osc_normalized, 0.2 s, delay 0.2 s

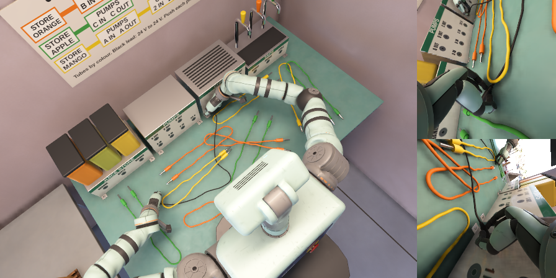R 571 -184 38, 36 0 -93, -1 100 0, 2, tips 19 29 90, 15 50 93, 5 38 52. L 415 244 -1, 22 20 -96, -67 74 0, 5, tips 14 -26 91, 15 -52 91, 5 -36 62. Base. Camera 54 115 1104, 36 -17 -92, -64 -76 -10

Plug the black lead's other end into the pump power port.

[-0.015, -0.001, 0.048, 0.000, 0.000, 0.000, 0.63, -0.016, -0.041, 0.006, -0.007, 0.047, -0.003, 0.000, -0.003, 0.026, -0.020, 0.021, 0.056, -0.001, 0.001, -0.007, 0.99, 0.000, -0.003, -0.002, 0.001, 0.011, -0.002, 0.000, 0.000, 0.000, 0.000, 0.000, 0.000]
